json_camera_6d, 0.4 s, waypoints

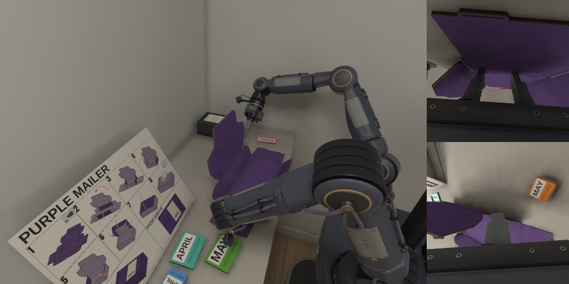R 138 -34 1040, -35 93 -4, 33 17 93, 0. L 116 211 797, 38 15 91, -87 -27 41, 42. Base. Camera 628, 0 -84 -54
{"right": {"position": [0.138, -0.034, 1.040], "rotation": [-0.873, -0.315, 0.372, 0.334, 0.169, 0.927], "gripper": 0.000}, "left": {"position": [0.116, 0.211, 0.797], "rotation": [-0.307, 0.951, -0.031, -0.873, -0.269, 0.407], "gripper": 0.042}, "base": [0.000, 0.000, 0.000]}

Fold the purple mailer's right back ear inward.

{"right": {"position": [0.154, -0.037, 1.055], "rotation": [-0.873, -0.333, 0.355, 0.334, 0.122, 0.935], "gripper": 0.000}, "left": {"position": [0.117, 0.219, 0.802], "rotation": [-0.315, 0.948, -0.052, -0.872, -0.268, 0.409], "gripper": 0.042}, "base": [0.000, 0.000, 0.000]}
